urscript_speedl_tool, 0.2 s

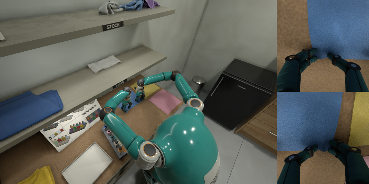R 58 931 831, 1 100 1, 72 -1 70, 27, tips 0 -22 144, 12 24 146, -12 21 146. L -62 931 716, 0 100 -1, 71 1 70, 25, tips 0 20 144, 12 -23 146, -12 -22 146. Base. Camera 949, 3 70 71, 100 -5 0

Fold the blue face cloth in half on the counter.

speedl(in_tool([-0.002, -0.003, 0.000, 0.00, 0.00, 0.00]), a=5) # right
rq_move(213) # right
set_thumb([0.000, 0.005, -0.004]) # right
set_index([0.000, -0.007, -0.004]) # right
set_middle([0.000, -0.006, -0.004]) # right
speedl(in_tool([0.000, 0.006, 0.000, 0.00, 0.00, 0.00]), a=5) # left
rq_move(217) # left
set_thumb([0.000, -0.007, -0.005]) # left
set_index([0.000, 0.007, 0.000]) # left
set_middle([0.000, 0.007, 0.000]) # left
set_base([0.000, 0.000, 0.00])
